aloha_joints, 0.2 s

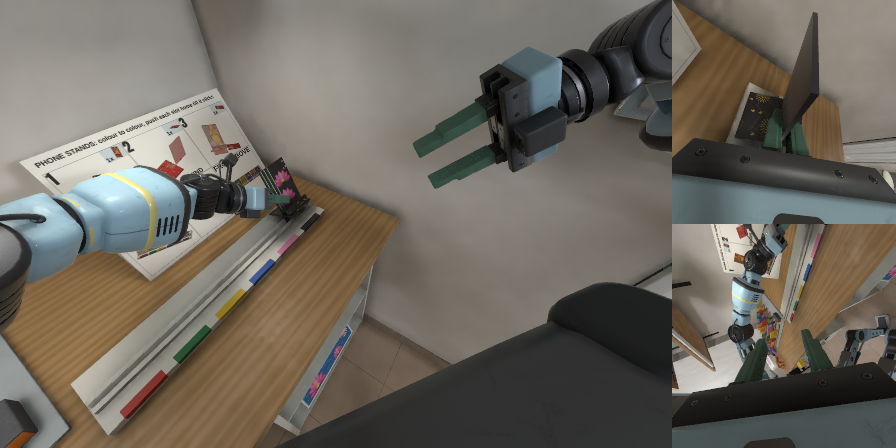R joints 115 84 -64 127 133 -60 56, 394 -227 337, 21 80 -55, -12 -54 -83, 48. L joints 118 3 -132 49 17 26 -63, 696 -67 77, 31 -79 -53, -72 -56 41, 7. Torso joints 403. Base. Camera 190 -27 508, 64 -23 -73, -34 -94 0
[2.067, 0.050, -2.298, 0.864, 0.300, 0.462, -1.106, 0.06, 2.009, 1.465, -1.123, 2.217, 2.324, -1.040, 0.971, 0.44, 0.403, 0.000, 0.000, 0.000]

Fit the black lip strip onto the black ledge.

[2.065, 0.048, -2.298, 0.860, 0.300, 0.465, -1.104, 0.24, 2.009, 1.465, -1.123, 2.218, 2.324, -1.040, 0.972, 0.44, 0.403, 0.000, 0.000, 0.000]
